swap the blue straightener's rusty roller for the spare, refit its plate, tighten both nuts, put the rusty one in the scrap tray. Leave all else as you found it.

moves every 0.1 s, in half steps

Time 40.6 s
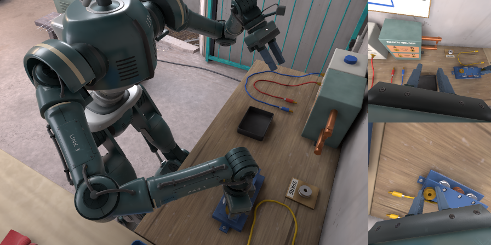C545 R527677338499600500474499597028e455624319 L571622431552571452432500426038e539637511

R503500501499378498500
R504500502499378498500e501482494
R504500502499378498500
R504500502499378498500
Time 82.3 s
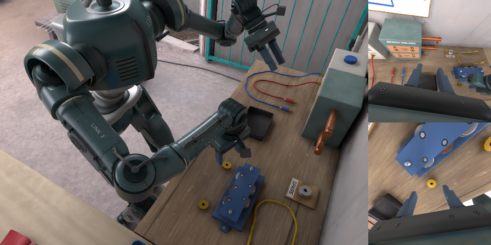C545 R531677385506599510418510444064e470622330 L571622431552571452432500426038e539637511

R503470493525606507500
R505474489525606512500
R505482487526604513500
R506488484529604517500e473514485
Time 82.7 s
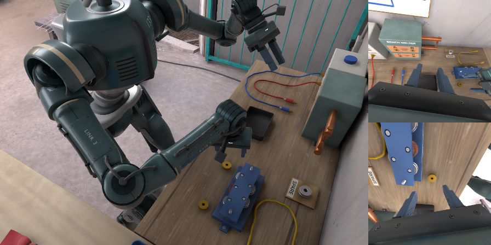C545 R532670383512597520402508519064e465625327 L571622431552571452432500426038e539637511

R506492481530602518500
R507492478532602522500
R506494477533602523500
R508498473535600527500
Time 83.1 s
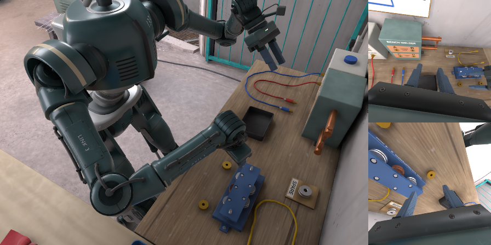C545 R533668378518593532449481584064e459629324 L571622431552571452432500426038e539637511

R510500472537598528500
R508500470537596533500
R507500471538596534500e473512492
R508500470539594536500
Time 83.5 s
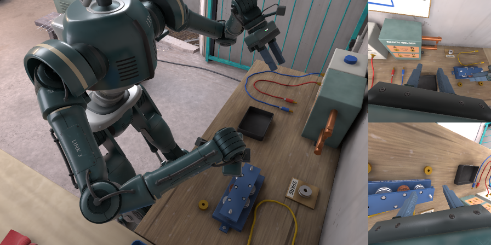C545 R535668372524588541520454586064e453633323 L571622431552571452432500426038e539637511

R508498470542592539500
R508500470544590543500
R508500470545588544500
R507500471546588546500
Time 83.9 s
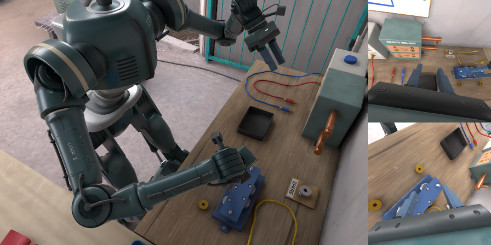C545 R537668366529581551578450537064e448636322 L571622431552571452432500426038e539637511

R507498471547586547500
R508498470549582549500e485504496
R507498471546576549500
R506498474541566545500
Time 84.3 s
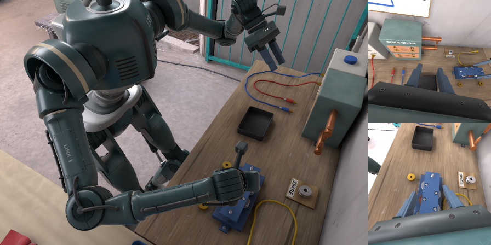C545 R538668360534574558593480470064e445638322 L571622431552571452432500426038e539637511

R505498482530546533500
R503500493516522516500
hold
R500500500500500500500
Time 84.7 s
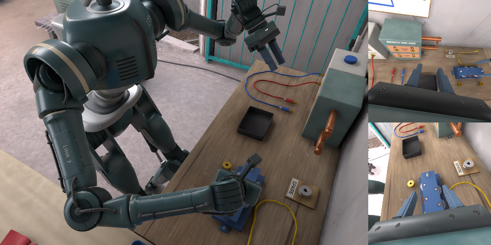C545 R539668358536570561586500450064e444638322 L571622431552571452432500426038e539637511

hold
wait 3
R499520503
R499540503
R498548501499498503500
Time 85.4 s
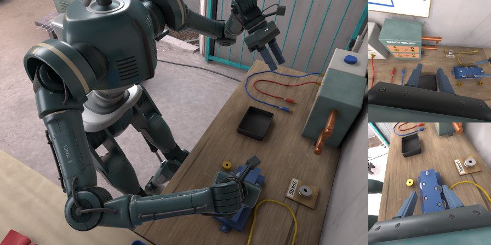C545 R538670358536571561587499450064e444640323 L571622432552571452432500426038e539637511

R500542500
R500534500
R498524501
R500512500
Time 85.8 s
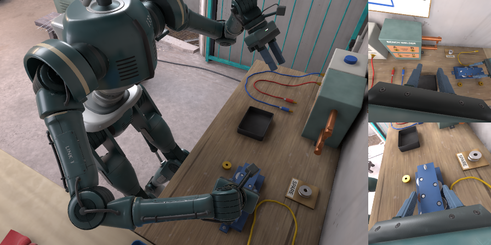C545 R538679358535571561587500451064e444642324 L571622431552571452432500426038e539637511

hold
hold
hold
R500500500500500500460
R500500500500500500460
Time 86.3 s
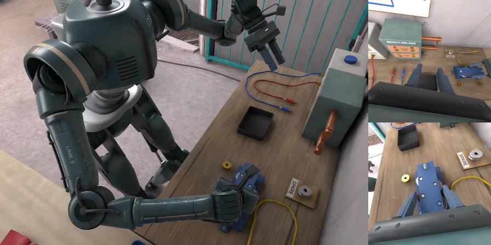C545 R538679358535571561587500451062e444642325 L571622431552571452432500426038e539637511

R500500500500500500460
R500500500500500500460
R500500500500500500490
R500500500500500500490
R500496500500500500490
R500492500
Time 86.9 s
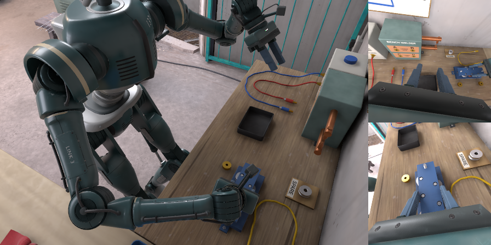C545 R538679358535571561587500451052e444642325 L571622431552571452432500426038e539637511

R500482500
R500472500
R500468500
R500464500
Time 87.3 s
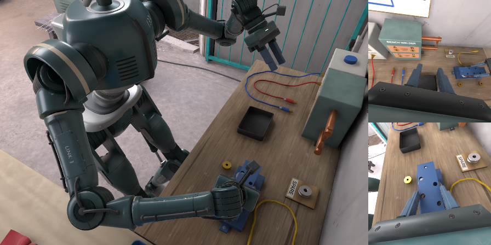C545 R538675358534571561587500451052e444641324 L571622431552571452432500426038e539637511

R500466500502500499500
R500472500
R487484506
R466492518
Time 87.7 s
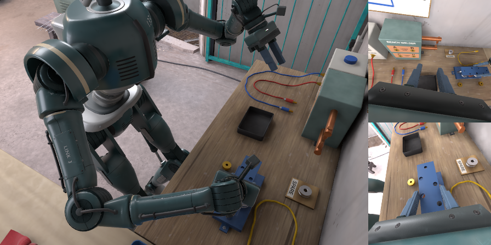C545 R537670359535571561587500451052e444640323 L571622431552571452432500426038e539637511

R440500532
R419502544
R409500551e419502481
R404502554e417496482
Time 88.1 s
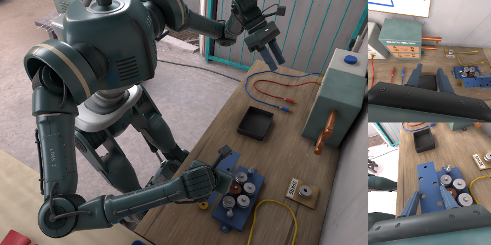C545 R520671368535571561587500450052e430641320 L571622431552571452432500426038e539637511

R415520549e426498491
R431550538
R455570524
R481574511
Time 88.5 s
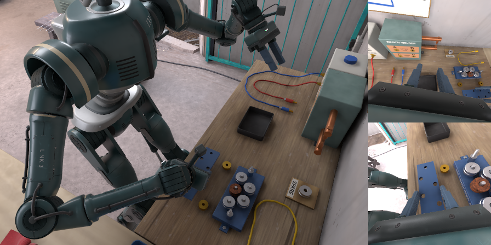C545 R507682375535571562587500451052e417643320 L571622431552571452432500426038e539637511

R497558502
R500538500
R499518498
R499506498
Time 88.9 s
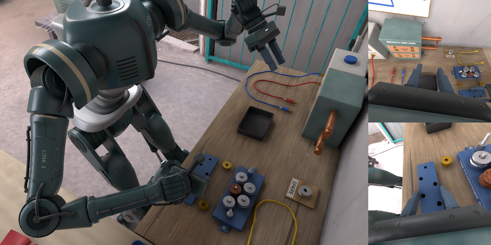C545 R508689376535571562587500451052e416646322 L571622431552571452432500426038e539637511

hold
hold
R500504500500500500510
hold
hold
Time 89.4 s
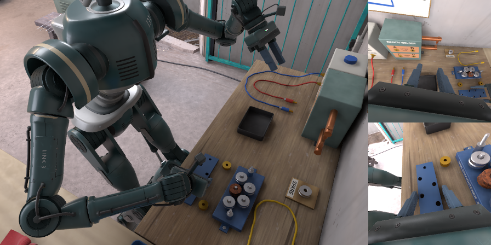C545 R508689375535571562587500450061e416646322 L571622431552571452432500426038e539637511

hold
R495488503497498499500 L493506490e504494499
R497460502495496496500 L481518469500498500500e510490493
R501426497486482480500 L468530447500496500500e514498468
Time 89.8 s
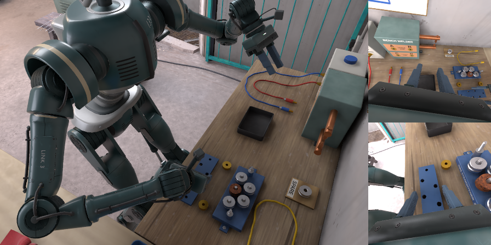C545 R508684375536571560588496453062e416645321 L568625427553571453433500426038e540636511

R503406493470460460500 L455542424500494500500e521500449
R501410484458446446500 L447550413500492500500e527492437
R503432473453442443500 L443550411500492500500e530484431
R502460467450438445500 L443552411500492500500e530478423
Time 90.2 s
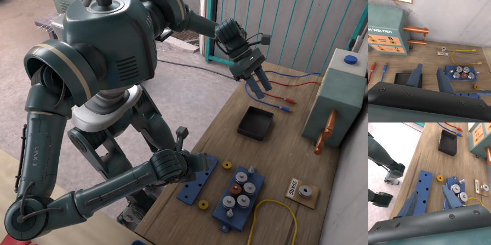C545 R508668371541574553589454495062e416637316 L557635410555571456437500422038e545635498

R503476466444434444500 L445554409500492500500e530470416
R504484463440430442500 L445554409500494500500e527464409
R503488459438428446500 L443552411499494503500e521458403
R503488454435428448500 L443554411499494503500e512454394
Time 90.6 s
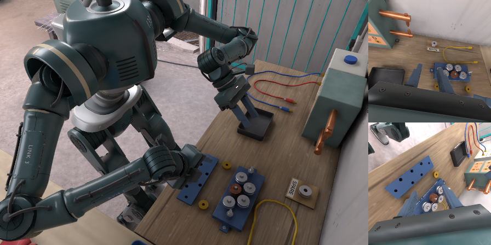C545 R509664363548577542551437558062e413632313 L546646391557571459442500419038e550627479

R503490454434428451500 L443554411500492500500e505446387
R501492453432426455500 L443556411500492500500e491450382
R503490452430426458500 L444554412500492500500e478456384
R502490450428426460500 L451558422500494500500e468470398
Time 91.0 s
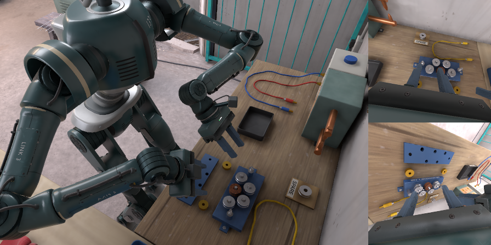C545 R509662353554579530492469595062e410626312 L534658372560570463447501415038e549617454

R502490450428426462500 L458558436498494501500e465484417
R503490452426426466500 L469560451498496501500e466504441
R501492453423426470500 L478558464501496502500e471506454
R500492451421426474500 L487546477e480498468
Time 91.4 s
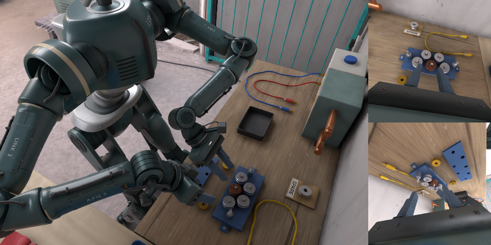C545 R509660343559578519442526578062e406621310 L528670362562571465450501413038e541616440

R502490450421426477500
R503490452420426480500 L497504499498500501500
R503488452418426484500
R500490451419428488500
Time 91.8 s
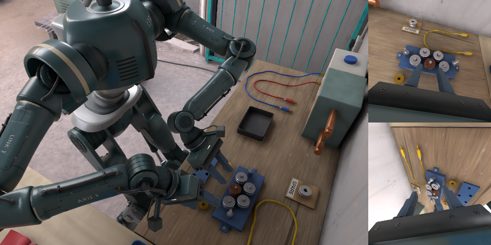C545 R510658333563577506423562512062e403617310 L528671362561571465451500413038e540616438

R500490451418428491500
R500490451416430495500
R501488453414430496500
R502488450415430500500
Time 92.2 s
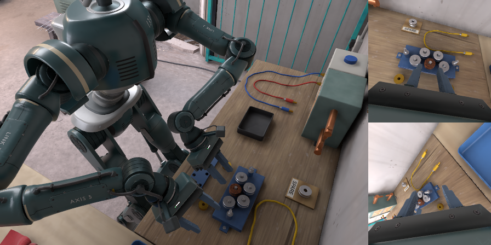C545 R510656324566575495435554447062e401613310 L528671362561571465450500413038e540616438

R502490450413430504500
R501490456421438506500
R499492464434450507500
R500494476455466505500
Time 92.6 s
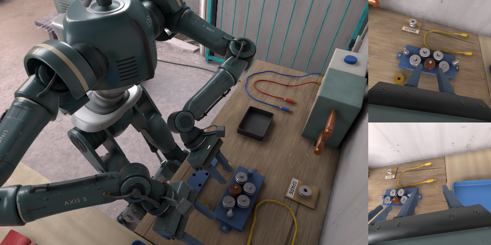C545 R510654314568571483471505405062e399611310 L528671362561571465450500413038e540616438

R500498490478484503500
R501500497
hold
hold
L510516493
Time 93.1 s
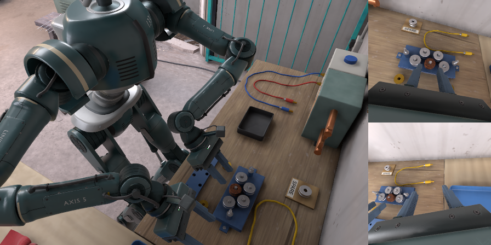C545 R510654313568571482474500403062e399611310 L528671362561571465450500413038e540616438

L518532487
L520536486502502499500
L518530487
L516524489
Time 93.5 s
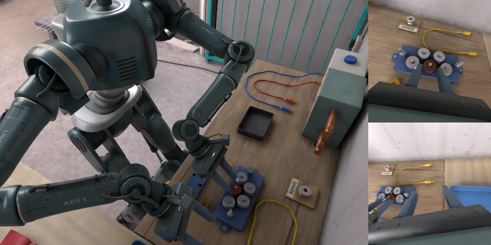C545 R510654313568571482474500403062e399611310 L532678359561571465450501414038e539619438

L516520491
L513518491
L514516493
L508510494
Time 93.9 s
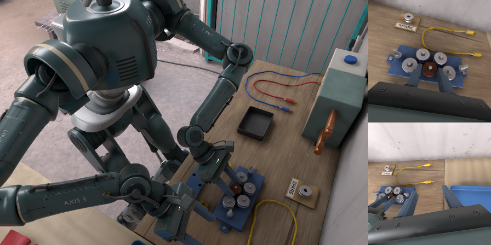C545 R510654313568571482474500403062e399611310 L535682357561571465450501414038e539620438

hold
L500500500
hold
L500500500500500500462
hold
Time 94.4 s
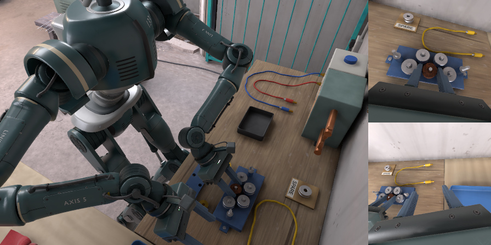C545 R510654313568571482474500403062e399611310 L535682357561571465450501414037e539621438

hold
hold
L500498500
L500492500
L500486500
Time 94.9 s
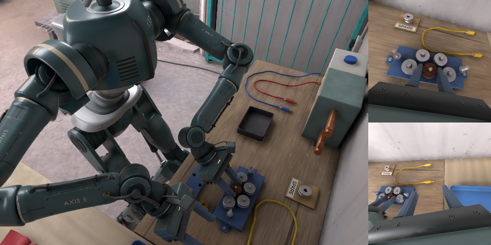C545 R510654313568571482474500403062e399611310 L535681357561571465450501414036e539620438

L500476500
L502470499
L502466499
L499464503
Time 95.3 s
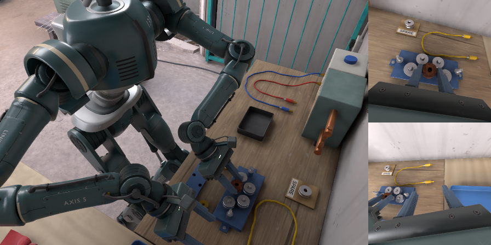C545 R510654313568571482474500403062e399611310 L535676357561571465450501414036e540618438

L491446511
R502500503 L489432527e519458514
R519502514500498500500 L504446558500496500500
R542504529 L528472590500492500500
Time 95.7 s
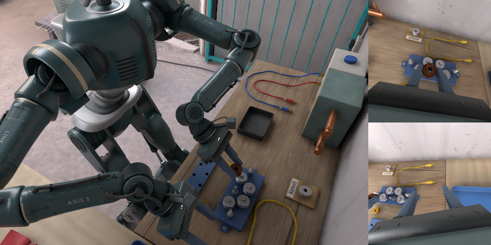C545 R513654315568571482475500403062e400612309 L535664366562571466451500413036e544611442

R568508545500498500500 L544494606500492500500
R583508557500496500500 L551500608500492500500
R589510562e607538504 L549504610500492500500e534488603
R592510566500496500500 L549504610500492500500e528486607
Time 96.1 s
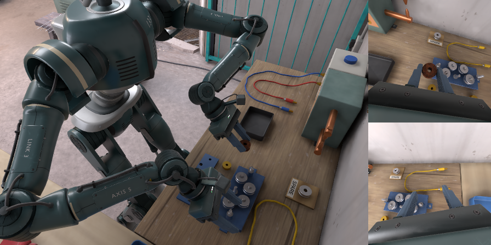C545 R530656327569571484477500403062e419620309 L545664388564570468456500410036e553609462

R593510567500496500500 L548502608500492500500e519486608
R592510566500496500500 L547502606502492499500e511488611
R593510564500496500500 L548502608502492499500e501488614
R593510564500496500500 L548502608500492500500e492486622
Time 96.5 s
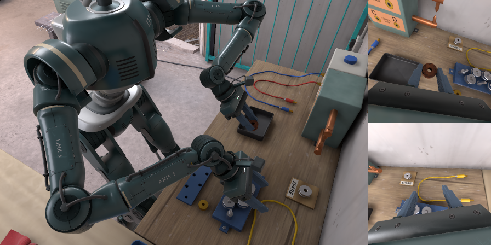C545 R547658338569571486480500402062e442626314 L554664408565570472460500408036e556606486

R592510566500496500500 L547504606500492500500e482486622
R590508564499496498500 L544502599500494500500
R590512564500496500500 L535500578502494499500
R589514562500496500500 L524500556
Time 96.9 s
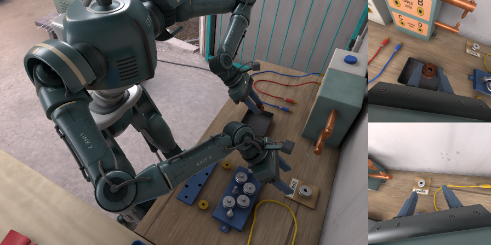C545 R569661354569571488483500401062e462628325 L564665429566571475465500406036e551604509

R578528553502496499500 L512500528
R559544540501496497500 L504500509500498500500
R532554522
R510556508500498500500
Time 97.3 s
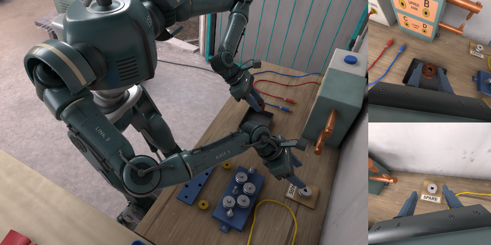C545 R580670361570571490485500401062e472630336 L565665432567571476466501406036e549604513

R499538498500498500500
hold
hold
R500500500
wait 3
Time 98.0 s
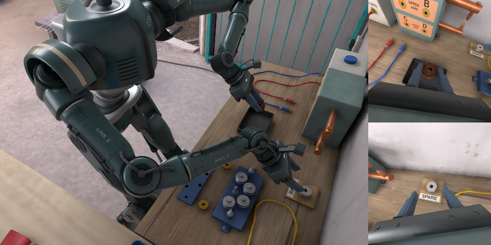C545 R580673361570571490486500401062e472632337 L565665432567571476466501406036e549604513

R512524496
R523548491
R528556491
R529546492
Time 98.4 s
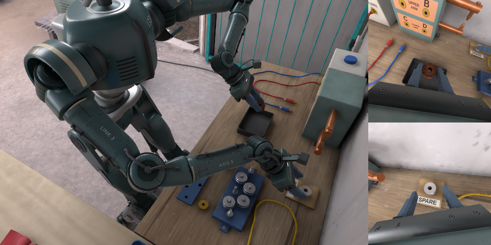C545 R584682359570571490486500401062e474634341 L565665432567571476466501406036e549604513

R527536496
R522528497
R513516498
hold
